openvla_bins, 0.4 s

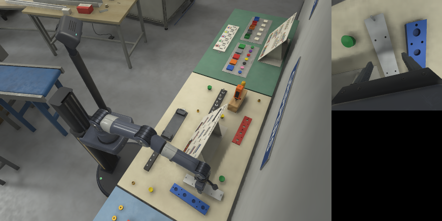R 221 438 1260, 16 61 78, -49 73 -47, 84. Base. Camera 1356, -9 -59 -81

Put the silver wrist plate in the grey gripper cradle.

129 136 143 128 128 128 162 128 128 128
